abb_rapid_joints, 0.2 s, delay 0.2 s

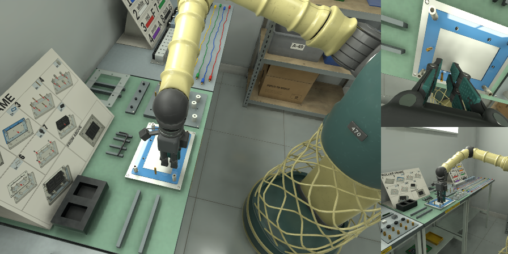R joints 110 41 63 107 101 73 -86, 722 -151 913, 0 0 -100, -54 -84 0, 22. Torso joints 606. Base. Camera 843 234 1568, -26 -57 -77, -94 34 6
MoveAbsJ [110.1,40.7,62.7,106.9,101.0,72.5,-86.4], vmax, fine, tool0;
g_MoveTo 22.0;
Set_torso [605.6];
Set_base [0.0,0.0,0.0];

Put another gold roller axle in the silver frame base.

MoveAbsJ [111.1,41.0,63.0,107.1,101.9,73.4,-86.7], vmax, fine, tool0;
Set_base [0.3,0.0,0.0];
